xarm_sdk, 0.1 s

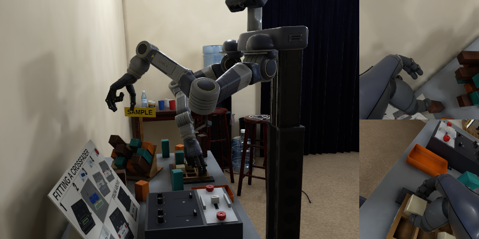R 293 98 882, -21 0 -98, 1 100 0, 33, tips 14 23 124, 23 70 125, 7 70 125, -10 43 56, -22 41 51. L 600 152 1182, 0 1 -100, -99 15 0, 52, tips 15 -13 124, 24 -81 125, 6 -80 125, -10 -40 67, -21 -39 59. Base. Camera 465 1320 1378, -7 -97 -21, -100 8 -4
right.set_servo_cartesian([293.0, 97.8, 882.1, 180.0, -12.3, 179.4])
right.set_gripper_position(290)
right.move_thumb(14.5, 22.5, 124.2)
right.move_index(23.4, 70.1, 125.1)
right.move_middle(6.6, 70.3, 125.1)
right.move_ring(-9.9, 42.7, 55.9)
right.move_little(-21.8, 41.5, 51.0)
left.set_servo_cartesian([600.5, 151.6, 1182.2, 179.9, 0.3, -98.9])
left.set_gripper_position(459)
left.move_thumb(15.3, -13.4, 124.3)
left.move_index(23.7, -80.6, 125.3)
left.move_middle(6.1, -80.0, 124.8)
left.move_ring(-9.6, -40.0, 66.6)
left.move_little(-21.4, -38.9, 59.3)
base.move(0.0, 0.0, 0.0)

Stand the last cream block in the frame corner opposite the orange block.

right.set_servo_cartesian([293.6, 97.5, 882.6, 180.0, -12.3, 179.4])
right.set_gripper_position(315)
right.move_thumb(14.5, 20.5, 124.2)
right.move_index(23.4, 72.1, 125.1)
right.move_middle(6.6, 72.3, 125.1)
right.move_ring(-9.9, 42.3, 55.9)
right.move_little(-21.3, 41.3, 51.2)
left.set_servo_cartesian([600.6, 151.8, 1182.1, 179.8, 0.3, -98.9])
left.set_gripper_position(460)
left.move_thumb(15.4, -13.3, 124.3)
left.move_index(23.7, -80.5, 125.9)
left.move_ring(-9.7, -40.0, 66.7)
left.move_little(-21.3, -38.9, 59.1)
